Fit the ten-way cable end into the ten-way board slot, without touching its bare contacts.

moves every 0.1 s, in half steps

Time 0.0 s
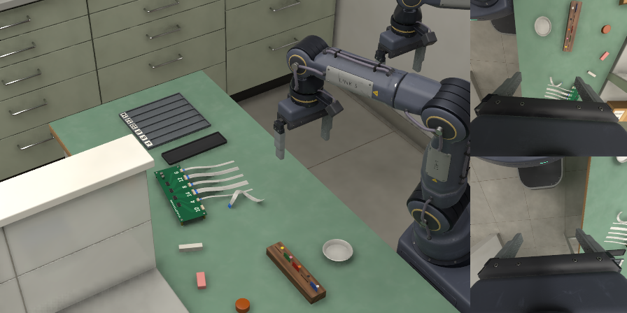C540 R594770641500600500416500446110e672713634 L533773579500600500416500446110e596712531

R504498499 L504498499500500500489
L490506502500494500500
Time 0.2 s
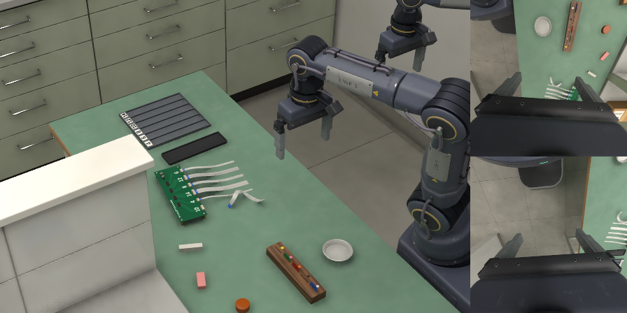C540 R594770641500600500416500446110e672713634 L533773579500600500416500446109e596712531

L469518507500482500477
L443534512500468498500
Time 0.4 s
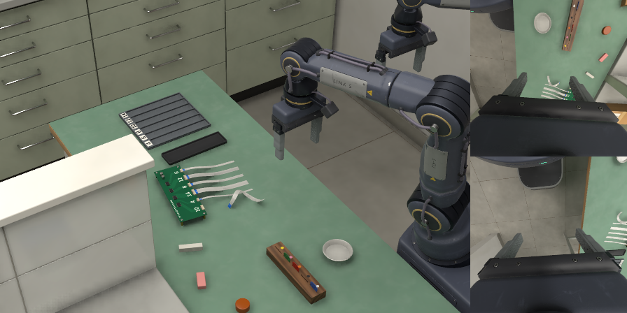C540 R594770641500600500416500446110e672713634 L529776580501600500421500439087e593712533

L424550515499454496488
L418558518499448496500
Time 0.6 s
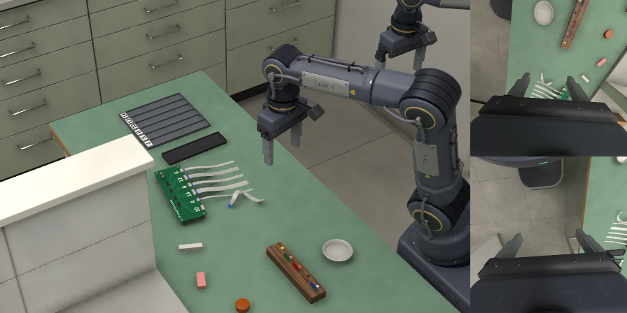C540 R594770641500600500416500446110e672713634 L520782582503600500432502426076e586712539

L418560518499446496489
L422558518500444498500
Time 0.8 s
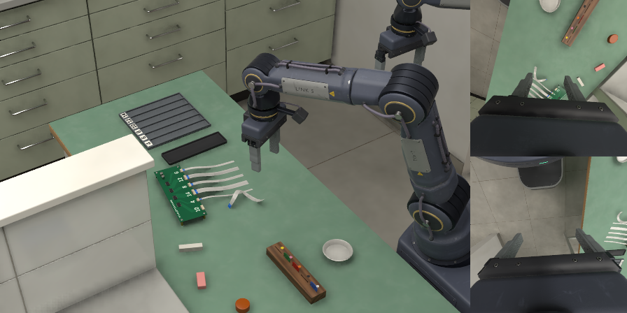C540 R594770641500600500416500446110e672713634 L511788584505600500448502415065e578713545

L427558515498444498496
L433560514498444498500
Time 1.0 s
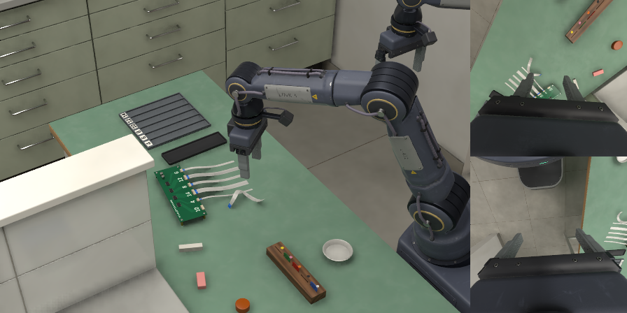C540 R594770641500600500416500446110e672713634 L503795586506600500467502406061e570716551

L442558514500446498500
L447558513500446498500
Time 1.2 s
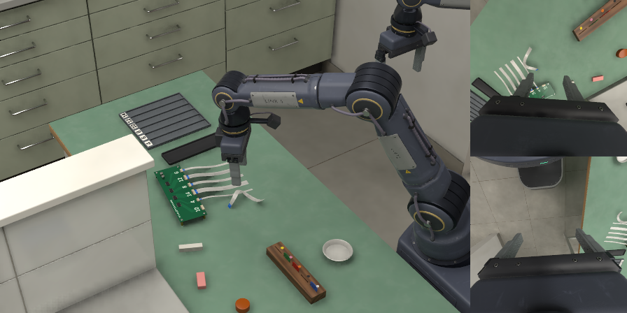C540 R594770641500600500416500446110e672713634 L497801587507600501487502401061e564719555

L451558513500446498500
L457558510500446498500
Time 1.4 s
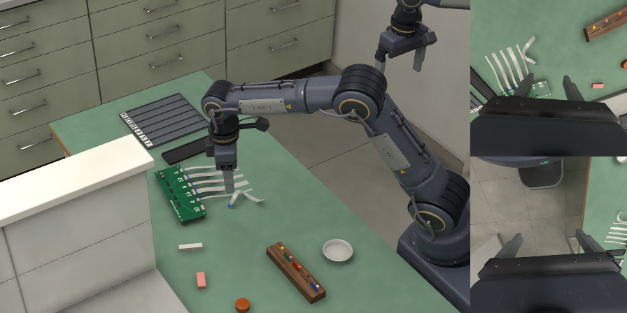C540 R594770641500600500416500446110e672713634 L492807589508600502506501400061e558723559

L465558508500446498500
L473554507500450498500
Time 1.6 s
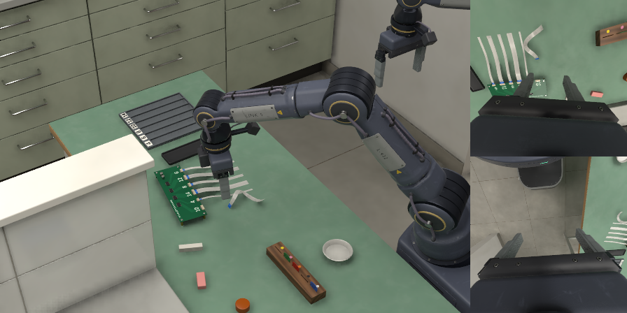C540 R594770641500600500416500446110e672713634 L488814590509600503526501403061e553727562

L481544505500460498500
L486530502500476498500
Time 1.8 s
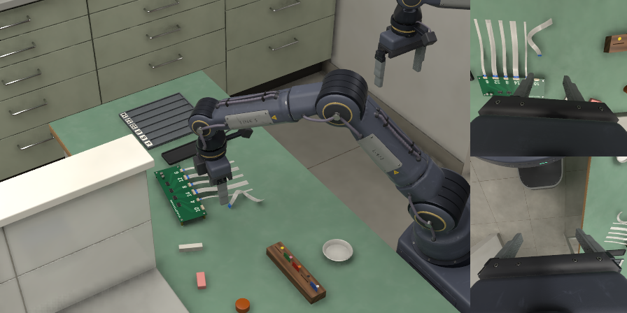C540 R594770641500600500416500446110e672713634 L486818590509599504538500408061e550729565

L492522501500488500500
L496514501
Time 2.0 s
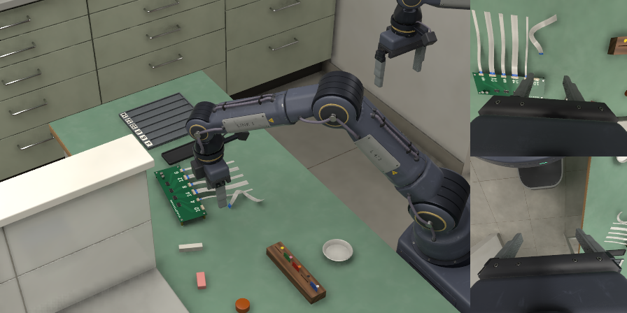C540 R594770641500600500416500446110e672713634 L485821590509599504541500409061e549731566

L500506500
hold
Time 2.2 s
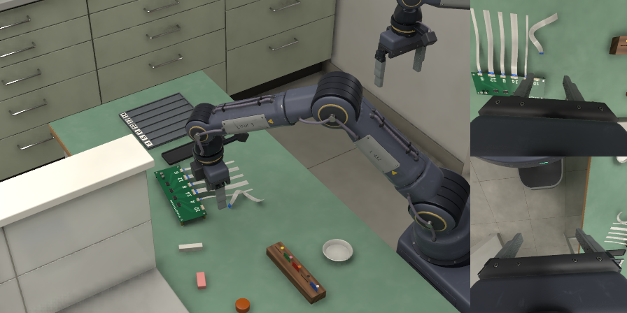C540 R594770641500600500416500446110e672713634 L485821590509599504541500409061e548732566

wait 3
L504498499
hold
L506496499
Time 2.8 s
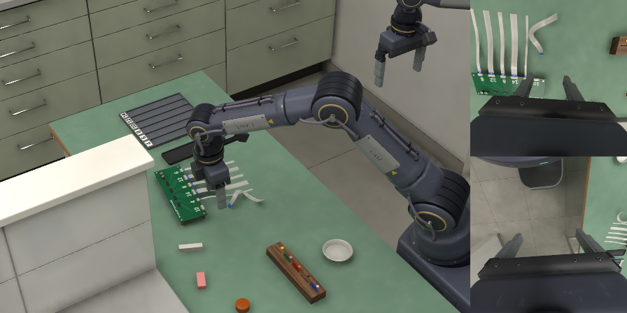C540 R594770641500600500416500446110e672713634 L485821590509599504541500409061e548731566

hold
hold
L505498503502500500486
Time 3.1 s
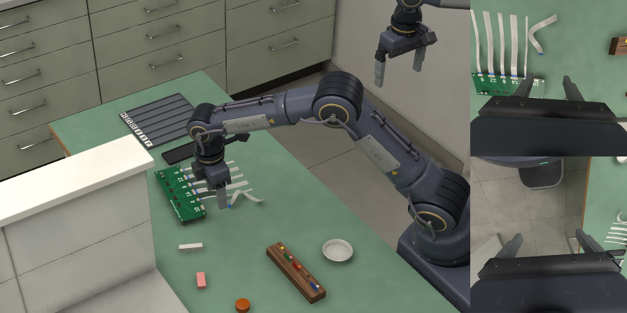C540 R594770641500600500416500446110e672713634 L485821590509599504541500409061e549731566

L515506516505498491500
L527514528509496482473
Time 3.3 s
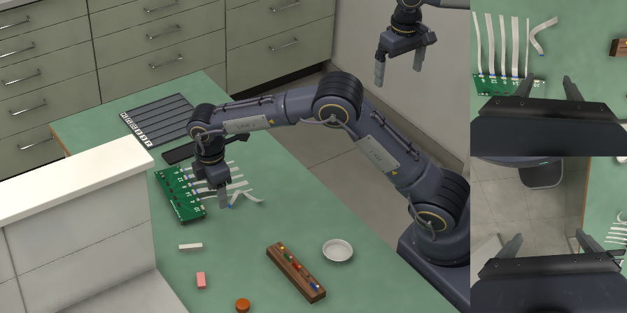C540 R594770641500600500416500446110e672713634 L486822591511599506541500409061e548732566

R502500500 L535522537512494476500
L536522534515492471473
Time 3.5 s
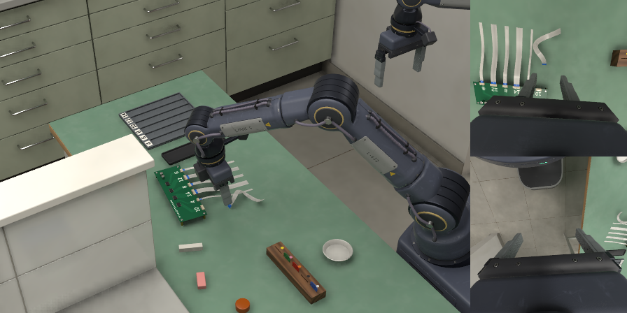C540 R594770641500600500416500446110e672713634 L490824595520597510543501410041e546734566

L532524531517492469500
L525520524515492471500
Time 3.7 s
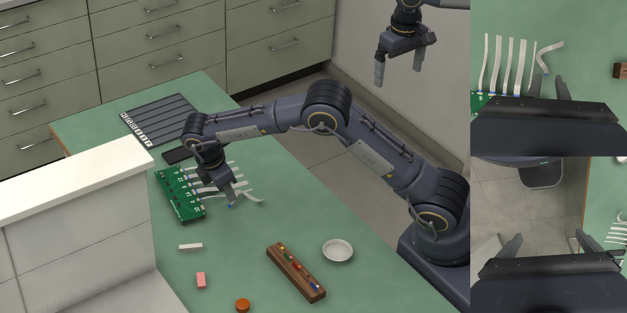C540 R594770641500600500416500446110e672713634 L493827599531594516546501411028e543738567

L517516515512494478500
L511510506508496486500
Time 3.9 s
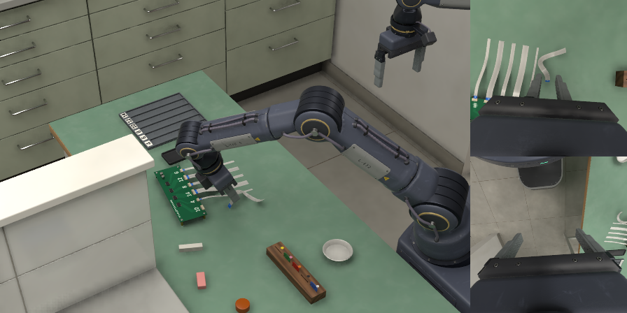C540 R594770641500600500416500446110e672713634 L495829601538590521548500412028e540742567

L507506503
hold
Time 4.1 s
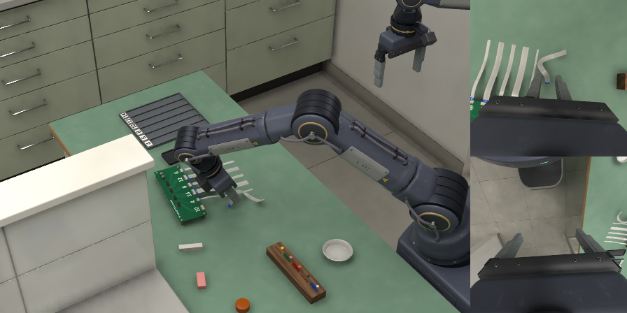C540 R594770641500600500416500446110e672713634 L495830601541588523549500413028e539743567

hold
hold
hold
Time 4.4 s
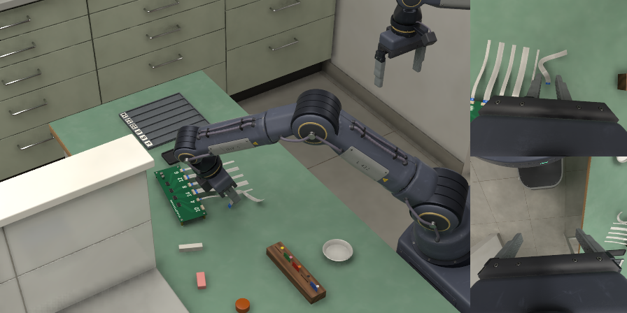C540 R594770641500600500416500446110e672713634 L495830601541588523549500413028e539743567

L502508498500500500500
L502518498500500498500
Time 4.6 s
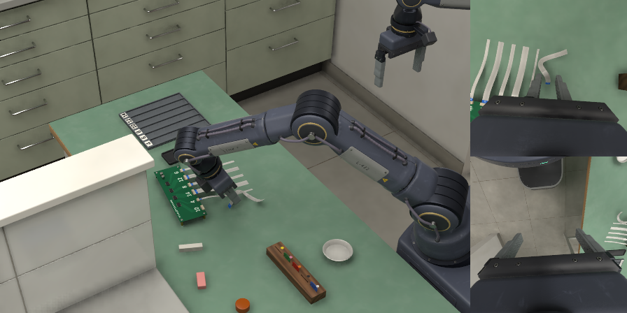C540 R594770641500600500416500446110e672713634 L495831601541588523549500413028e538743567

L502520500
L502516500
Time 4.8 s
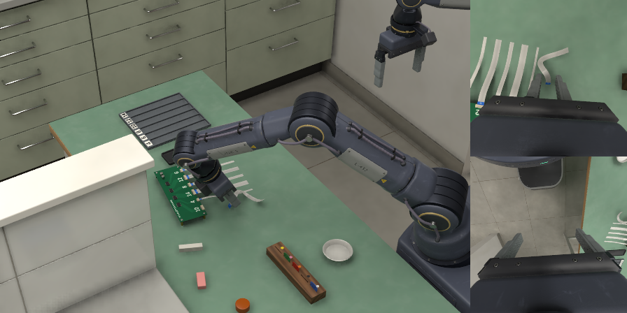C540 R594770641500600500416500446110e672713634 L495833601541588523549500413028e537745567

L504510499
L504508499
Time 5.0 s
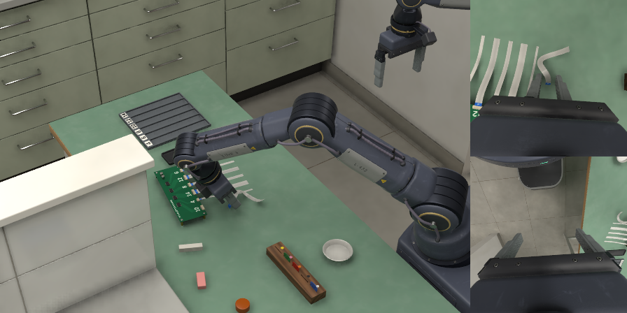C540 R594770641500600500416500446110e672713634 L495835601541588523549500413028e537745567

hold
hold
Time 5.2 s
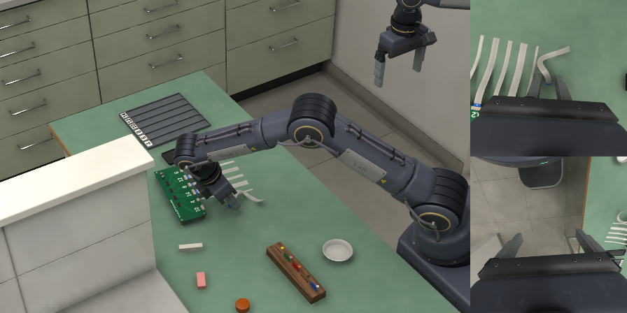C540 R594770641500600500416500446110e672713634 L495835601542588523549500413028e537746567

L502498498500498500494
hold
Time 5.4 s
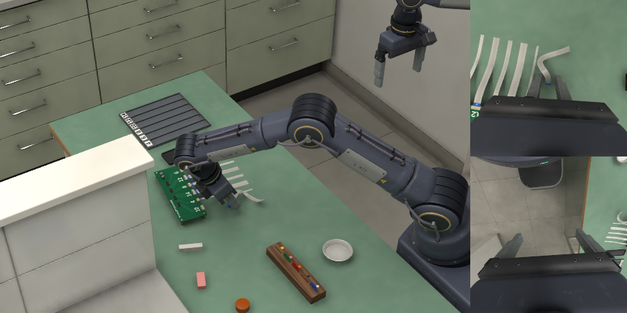C540 R594770641500600500416500446110e672713634 L495835601541588523550500413028e537746567

hold
hold
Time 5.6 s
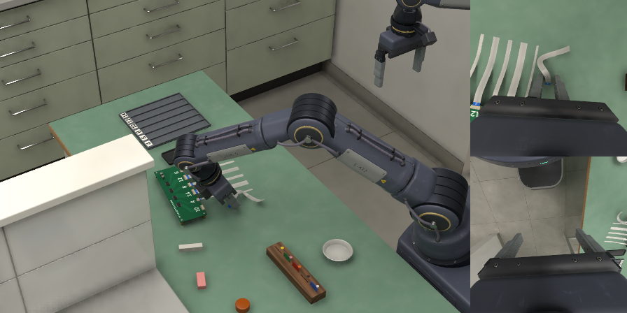C540 R594770641500600500416500446110e672713634 L495835601541588523550500413022e537746567

L504496499500500500494
hold
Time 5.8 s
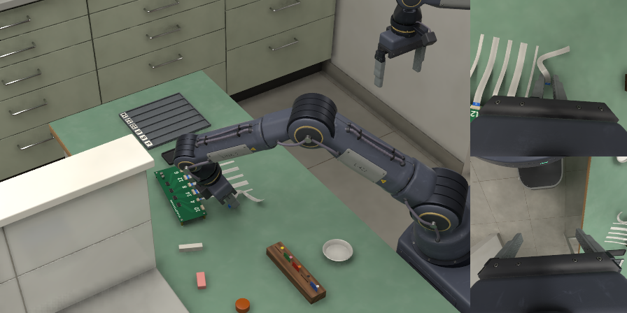C540 R594770641500600500416500446110e672713634 L495835601542588523550500413016e537746567

L502498500500500500494
hold
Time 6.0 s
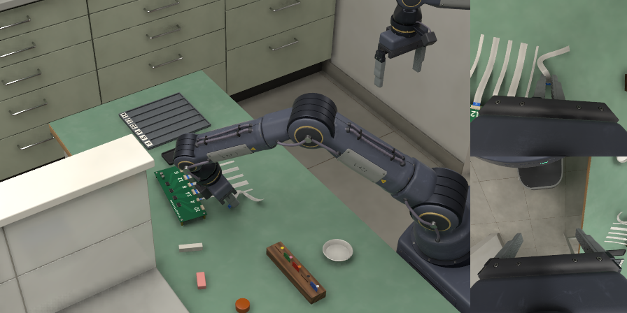C540 R594770641500600500416500446110e672713634 L495835601542588523550499413011e537746567

L502498500500500502497
hold
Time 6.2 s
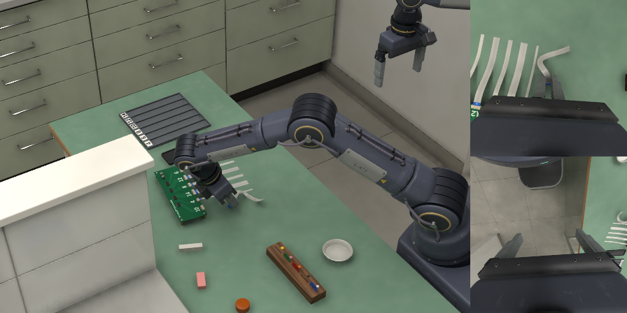C540 R594770641500600500416500446110e672713634 L495835601541588523550500413010e537746567

L504498499500500500497
hold
L502498500
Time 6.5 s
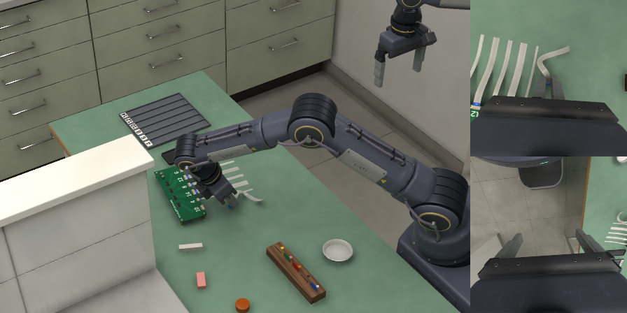C540 R594770641500600500416500446110e672713634 L495835601541588523550500413010e537745567

hold
hold
L502490500495502509500
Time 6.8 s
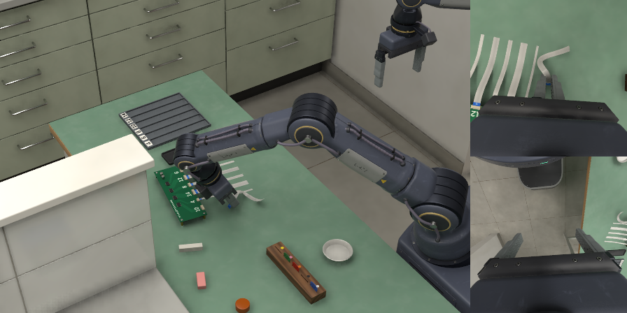C540 R594770641500600500416500446110e672713634 L495835601541588523550500413010e537746567

L502482500491504520500
L502476502485504531500
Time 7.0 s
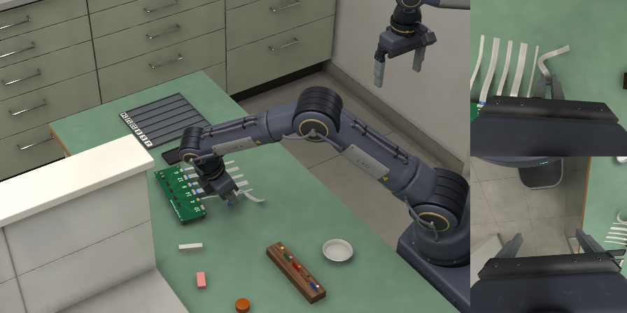C540 R594770641500600500416500446110e672713634 L495833601533592519548500412010e540742568

L498480498481504540500
L494486499479504544500
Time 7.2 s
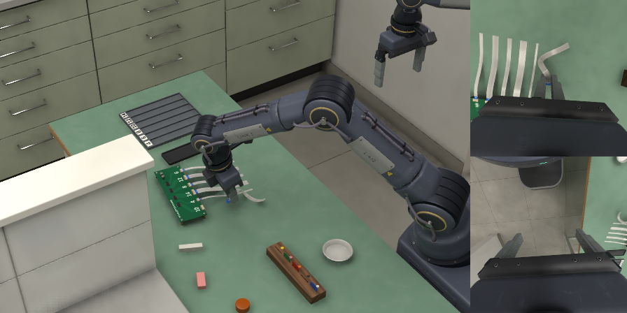C540 R594770641500600500416500446110e672713634 L494831601519598511547501412010e545736569

L489492496477504545500
L487496494477504543500
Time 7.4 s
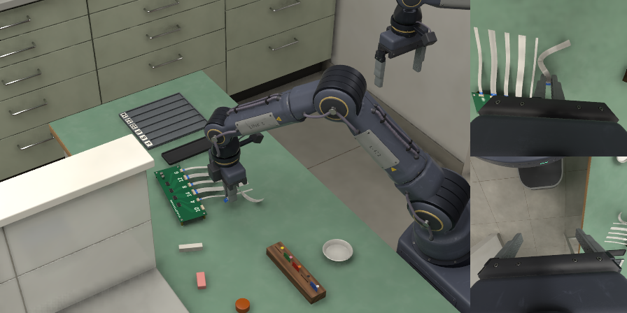C540 R594770641500600500416500446110e672713634 L493831601503600503545501411010e550731570

L485500495477504545500
L483504495477504545500
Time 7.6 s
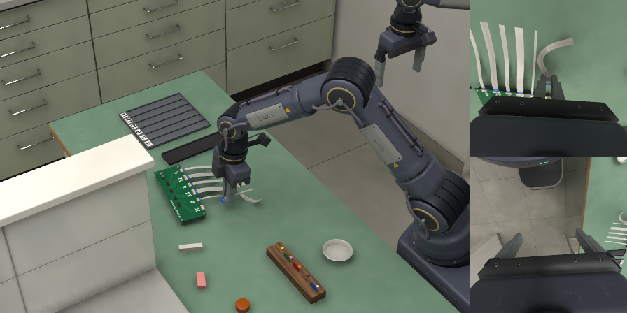C540 R594770641500600500416500446110e672713634 L491831600487599495544501410010e554728573

L481506493477506545500
L478508492477506545500
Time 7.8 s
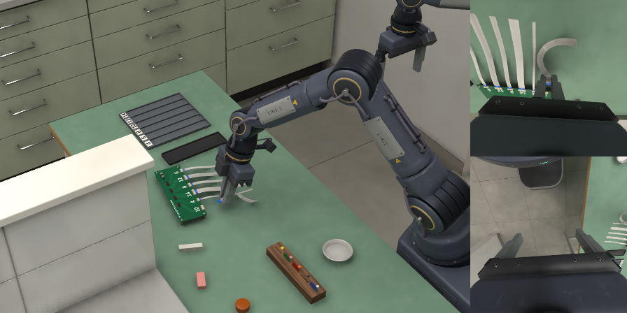C540 R594770641500600500416500446110e672713634 L488832599471595488541501409010e558726577

L478510492479504540500
L476510492486502527500
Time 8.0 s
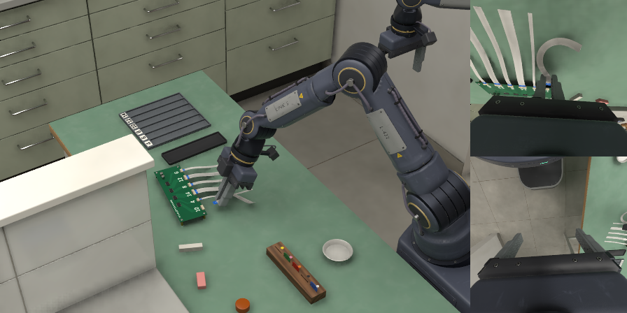C540 R594770641500600500416500446110e672713634 L486834599459589482540500408010e561726584

L476508490494502513500e496514523
L482504489e489510504
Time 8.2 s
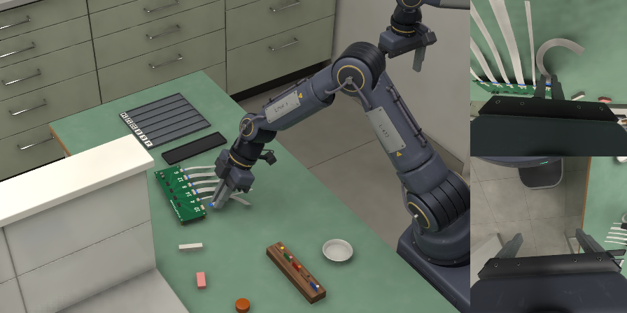C540 R594770641500600500416500446110e672713634 L483835598456588481540500408010e561728587

L491500494498500502500e492506501
hold
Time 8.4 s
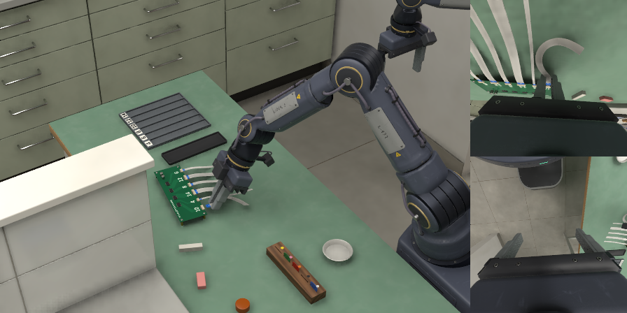C540 R594770641500600500416500446110e672713634 L482835597455587481540500408010e560728587

hold
hold
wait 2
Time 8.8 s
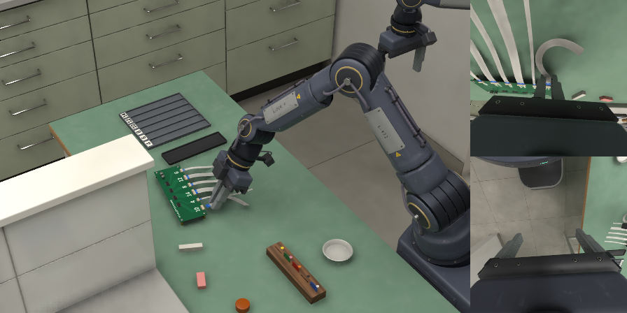C540 R594770641500600500416500446110e672713634 L482835597455587480540500408010e560728587

L500500498
L495500497
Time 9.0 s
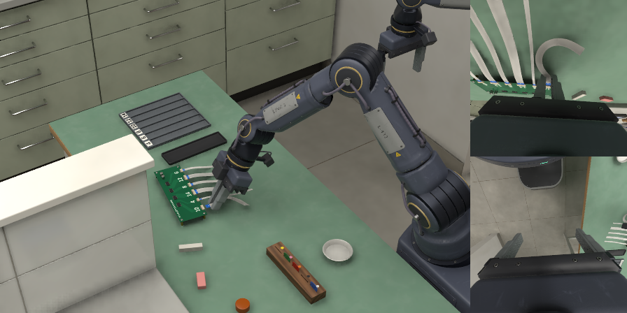C540 R594770641500600500416500446110e672713634 L482835597455587480540500408010e560728587

L493500495
L493498495
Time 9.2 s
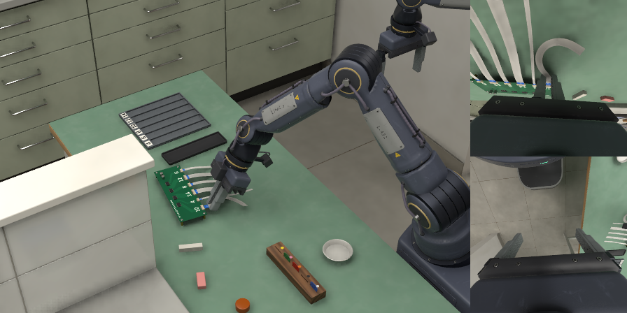C540 R594770641500600500416500446110e672713634 L481835597455587480540500408010e559729587

L495498495
L493498495
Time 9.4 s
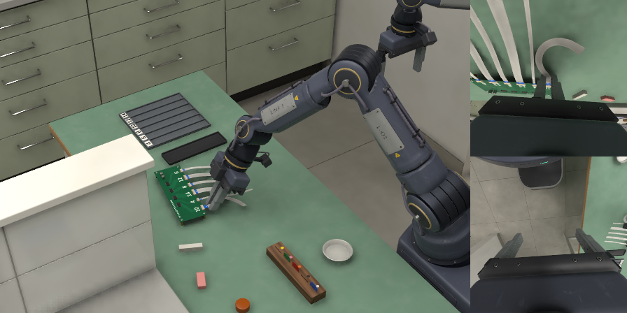C540 R594770641500600500416500446110e672713634 L481835597455587481540500408010e559729587

L493498493
L491498494
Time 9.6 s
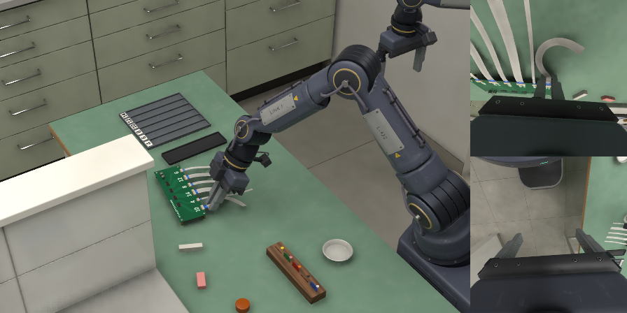C540 R594770641500600500416500446110e672713634 L480835597456587481540500408010e559729587

L490498492
L488498492
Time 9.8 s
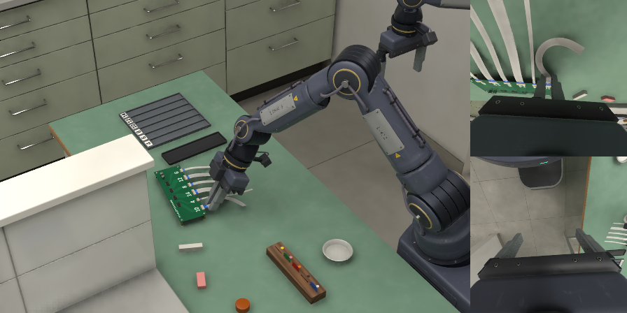C540 R594770641500600500416500446110e672713634 L480835597456588481540500408010e558729587

hold
hold
L495498495
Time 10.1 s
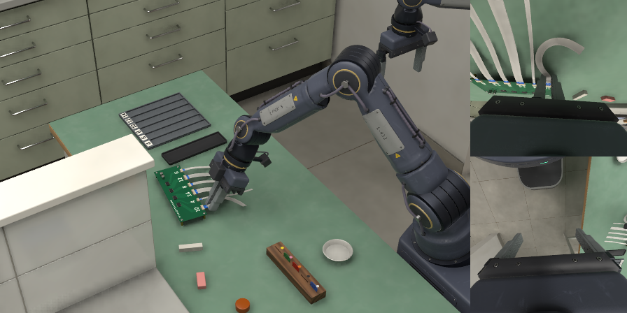C540 R594770641500600500416500446110e672713634 L480835597456588481540500408010e558729586

L500498500
L504498501
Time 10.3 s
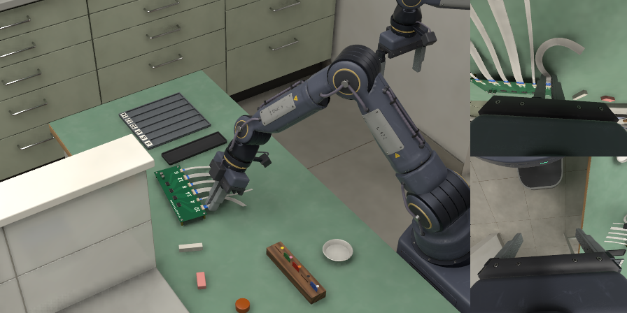C540 R594770641500600500416500446110e672713634 L480835597456587481540500408010e559729587

L507498503
hold
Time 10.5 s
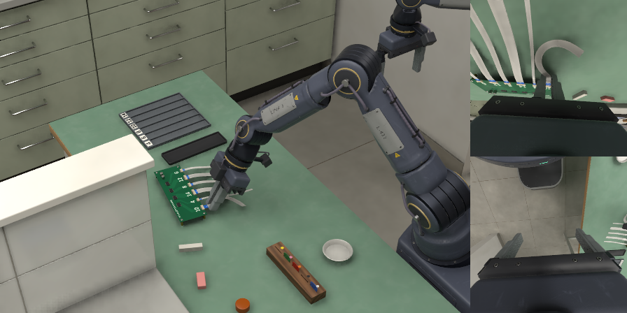C540 R594770641500600500416500446110e672713634 L481835597455587480540500408010e559729587

R504498499
L500498498
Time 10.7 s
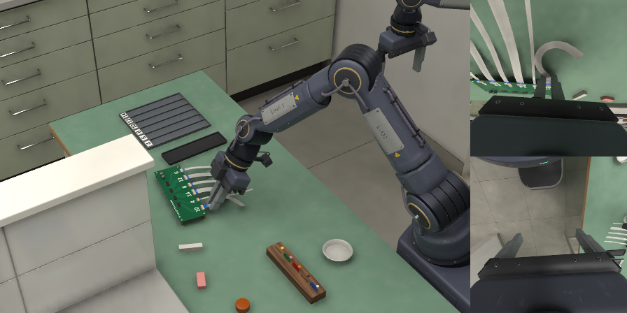C540 R594770641500600500416500446110e672713634 L481835597455587480540500408010e559729587

L497498496
L495498495
